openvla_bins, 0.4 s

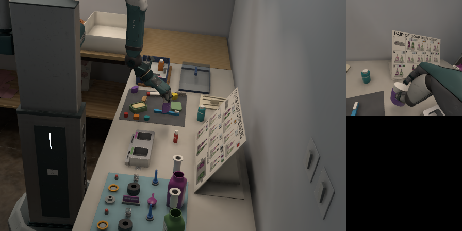R -29 -74 1822, 23 61 76, 73 41 -54, 6, tips 15 32 124, 15 61 125, 7 45 63. Base. Camera 1026, 10 -86 -51

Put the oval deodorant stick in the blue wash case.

128 128 128 128 128 128 0 128 128 128 128 128 128 128 128 128 181 127 124
